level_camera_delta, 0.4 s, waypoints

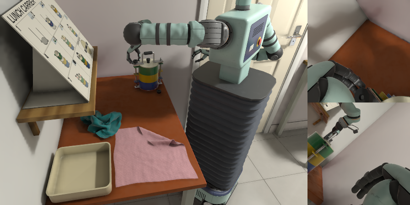R 284 633 1355, -72 70 6, -69 -72 6, 22, tips 13 22 105, 18 56 106, 4 56 105. L -104 562 1179, 22 97 5, 94 -23 24, 27, tips 13 -19 105, 18 -59 106, 3 -59 105. Base. Camera 753, 1 59 80, 100 -1 0

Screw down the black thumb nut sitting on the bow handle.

R500500500500500500499t500500500i499500499m500500500 L501501500500525500481t500489497i499508498m500505499
